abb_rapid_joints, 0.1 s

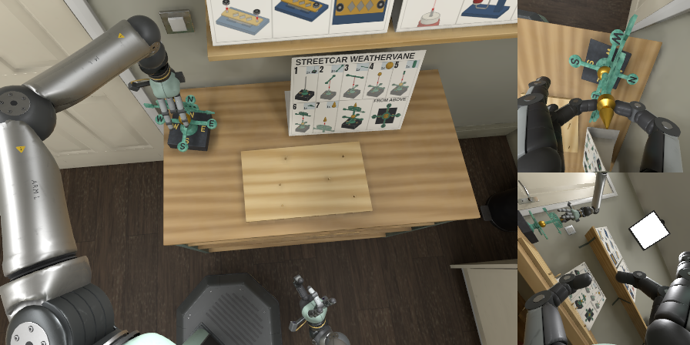R joints 16 14 -59 32 -43 104 -9, 388 -57 949, 36 69 62, -7 -65 76, 32, tips 0 -26 129, 23 102 129, 0 24 131, -23 103 129. L joints 110 62 -130 67 -71 18 -35, 533 585 1101, 2 -2 -100, 65 76 0, 19, tips 0 22 128, 23 -83 143, 0 -14 131, -23 -79 145. Torso joints 926. Base. Camera 335 71 1960, 21 19 -96, 66 -75 -1
T_ROB_R: MoveAbsJ [16.0,14.4,-59.3,31.7,-42.6,104.0,-8.8], vmax, fine, tool0;
T_ROB_R: g_MoveTo 31.9;
T_ROB_R: Set_thumb [0.0,-25.8,128.8];
T_ROB_R: Set_index [23.0,102.3,129.1];
T_ROB_R: Set_middle [0.0,23.7,130.7];
T_ROB_R: Set_ring [-23.0,102.7,129.2];
T_ROB_L: MoveAbsJ [109.6,62.3,-130.2,67.5,-70.9,17.6,-35.2], vmax, fine, tool0;
T_ROB_L: g_MoveTo 18.7;
T_ROB_L: Set_thumb [0.0,22.1,128.4];
T_ROB_L: Set_index [23.0,-82.6,143.2];
T_ROB_L: Set_middle [0.0,-14.3,130.7];
T_ROB_L: Set_ring [-23.0,-79.1,144.5];
Set_torso [926.3];
Set_base [0.0,0.0,0.0];

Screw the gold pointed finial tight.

T_ROB_R: MoveAbsJ [16.0,14.4,-59.3,31.7,-42.7,103.9,-8.8], vmax, fine, tool0;
T_ROB_R: g_MoveTo 32.4;
T_ROB_R: Set_thumb [0.0,-26.0,128.9];
T_ROB_R: Set_index [23.0,102.6,128.8];
T_ROB_R: Set_middle [0.0,23.9,130.6];
T_ROB_R: Set_ring [-23.0,102.6,129.3];
T_ROB_L: MoveAbsJ [110.6,62.5,-131.7,67.9,-70.2,18.1,-60.8], vmax, fine, tool0;
T_ROB_L: g_MoveTo 4.0;
T_ROB_L: Set_thumb [0.0,14.0,125.8];
T_ROB_L: Set_index [23.0,-80.6,144.1];
T_ROB_L: Set_middle [0.0,-1.5,123.1];
T_ROB_L: Set_ring [-23.0,-78.7,144.6];
Set_base [0.0,0.2,0.0];
